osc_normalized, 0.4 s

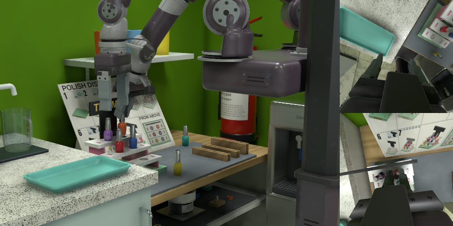R 494 122 190, 41 1 -91, 3 -100 0, 19. L 278 349 277, 0 0 -100, 30 -96 0, 73. Base. Camera -646 1193 493, 65 -74 -19, -75 -66 0

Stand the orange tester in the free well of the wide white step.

[0.003, 0.003, -0.030, 0.009, 0.011, 0.000, 0.82, 0.000, 0.000, 0.000, 0.000, 0.000, 0.000, -0.56, 0.000, 0.000, 0.000]
